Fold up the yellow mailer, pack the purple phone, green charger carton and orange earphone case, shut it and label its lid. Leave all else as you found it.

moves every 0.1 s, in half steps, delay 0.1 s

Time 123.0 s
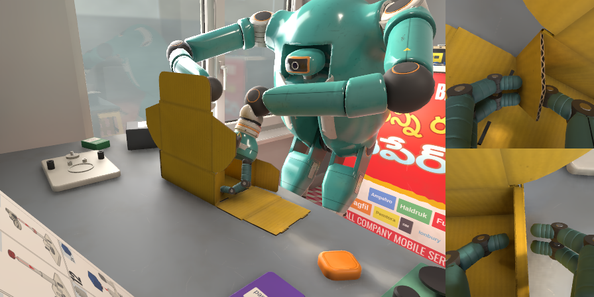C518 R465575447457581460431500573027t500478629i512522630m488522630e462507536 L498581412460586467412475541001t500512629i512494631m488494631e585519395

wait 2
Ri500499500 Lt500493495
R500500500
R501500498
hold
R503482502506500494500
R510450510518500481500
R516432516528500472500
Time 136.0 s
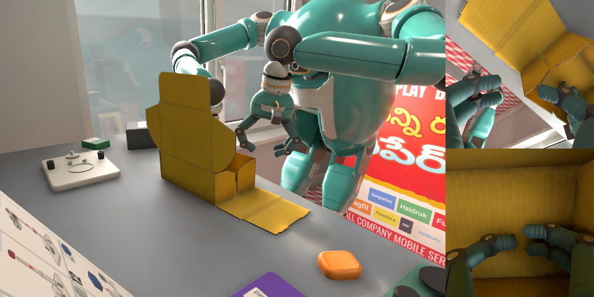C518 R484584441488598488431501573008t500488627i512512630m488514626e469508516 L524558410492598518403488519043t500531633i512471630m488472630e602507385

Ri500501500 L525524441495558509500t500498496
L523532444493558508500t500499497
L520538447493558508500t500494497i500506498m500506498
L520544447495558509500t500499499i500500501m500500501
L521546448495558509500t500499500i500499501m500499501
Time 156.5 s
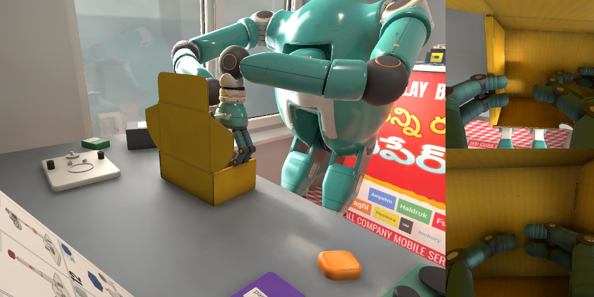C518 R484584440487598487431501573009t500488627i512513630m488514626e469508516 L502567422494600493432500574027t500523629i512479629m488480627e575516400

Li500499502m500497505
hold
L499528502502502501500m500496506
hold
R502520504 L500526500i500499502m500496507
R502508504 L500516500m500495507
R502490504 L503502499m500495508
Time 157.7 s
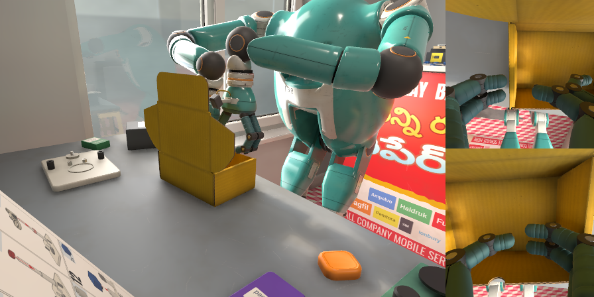C518 R484562440488598486431502572013t500485629i512515631m488515630e465496517 L510554415494600495434500575029t500523630i512478631m488476634e582509392

R481414528503502499500 L550470422502502497500t500500499
R463432548501508498500 L542486411502504497500
R448458565502516497500 L532500405502504497500
R440480576502526497500 L525512401502502497500
R436494578500532496500e484482583 L519514400502502497500
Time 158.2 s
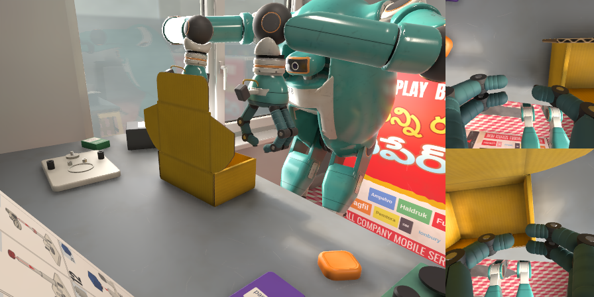C518 R474545454488599488440502580013t500485629i512515631m488515631e460486533 L520550390496600497436500577028t500523629i512478631m488478631e596502385

R436502578501536494500 L519514400502504497500
R433504579501536494500 L520514398502504497500
R434508577503536495500 L521518401
R432508576503536495500 L518514402501502498500
R432510576501536494500 L520514403501504498500
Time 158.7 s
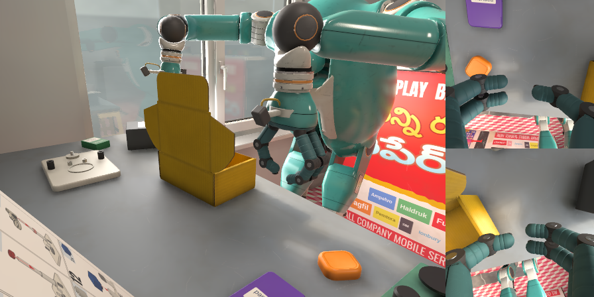C518 R455546476490599493471504596013t500485629i512515631m488515631e458483554 L526553363499600500438500578028t500523629i512478631m488478631e597499384

R432510576501536494500 L518514409501504498500
R433510575503536495500 L512510444
R430510577502536497500
R431510578502536497500 L501502498498500499500
R434508577502536497500
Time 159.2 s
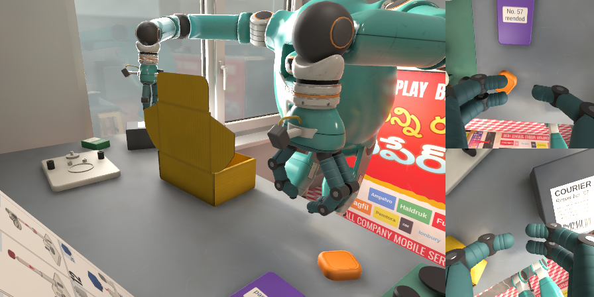C518 R436548497493600497505503600013t500485629i512515631m488515631e461481570 L528555350500600500439500579028t500523629i512478631m488478631e594498385

R432510576503536495500e510486534
R433510575501534494500
R432508576500536496500
R431506578502536497500
R431510578502536497500
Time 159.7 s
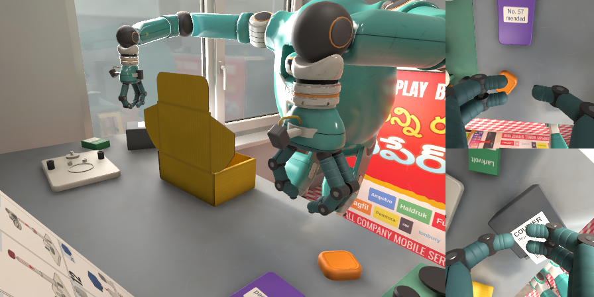C518 R417550519498600499539501592013t500485629i512515631m488515631e463479578 L528555350500600500439500579028t500523629i512478631m488478631e594498384

R435508571502534497500
R461504542501520498500
R487502514
R499502502502500501500
hold
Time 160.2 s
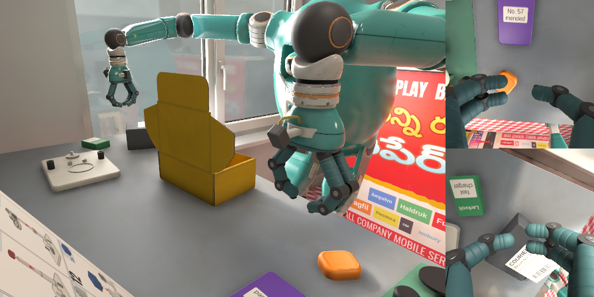C518 R409551529500600500553500585013t500485629i512515631m488515631e463480578 L528555350500600500439500579028t500523629i512478631m488478631e594498384

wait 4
L499500502
hold
hold
hold
B504500500
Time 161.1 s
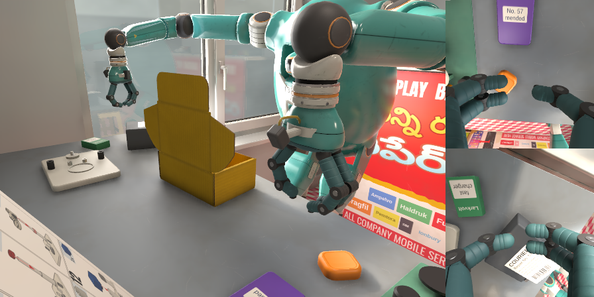C518 R409551529500600500553500585013t500485629i512515631m488515631e463480578 L528555350500600500439500579028t500523629i512478631m488478631e594498384

B516500500
L499502497 B532500500
B544500500
B550501500
B548501500
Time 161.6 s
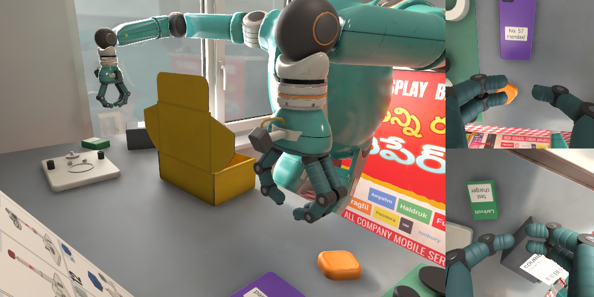C518 R397551519500600500553500585013t500485629i512515631m488515631e450481566 L517555340500600500439500579028t500523629i512478631m488478631e581498372

B538500500
B522500500
hold
hold
R505496503
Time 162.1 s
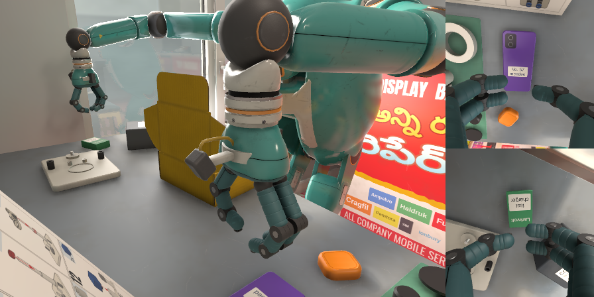C518 R387551509500600500553500585013t500485629i512515631m488515631e442481558 L506555330500600500439500579028t500523629i512478631m488478631e573498365

hold
hold
hold
hold
hold
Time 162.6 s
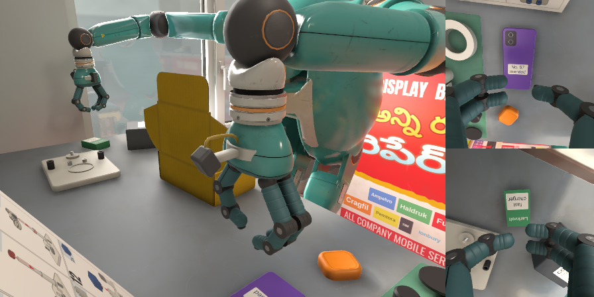C518 R387551509500600500553500585013t500485629i512515631m488515631e442480559 L507555331500600500439500579028t500523629i512478631m488478631e573498365

Lt500504505i500496504m500496504
Lt500518514i500482513m500482513
Lt500534517i500463517m500463517
Lt500541511i500460511m500460511
Lt500530503i500468502m500467502
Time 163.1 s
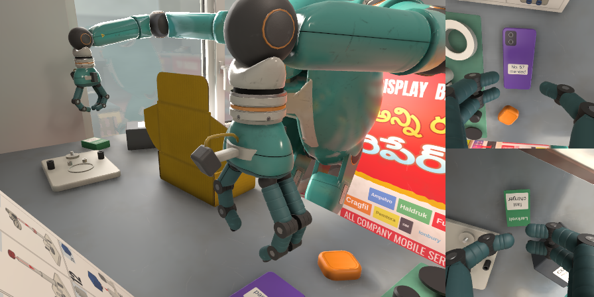C518 R387551509500600500553500585013t500485629i512515631m488515631e442480559 L507555331500600500439500579080t500548646i512451647m488451647e573498365

Lt500519498i500482498
Lt500509498
hold
hold
Rt500495505i500504504m500504504 Lm500499500
